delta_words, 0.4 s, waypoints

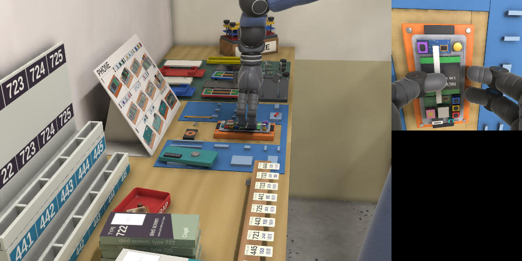R 133 621 1399, -3 99 -13, -23 -13 -96, 24, tips 0 -25 162, 15 22 160, -15 21 160. Camera 657, -1 41 91, 100 4 0

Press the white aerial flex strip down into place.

R right 3 down 1 away 1 tipaway 0 close 3t500501497i500499500m500499500
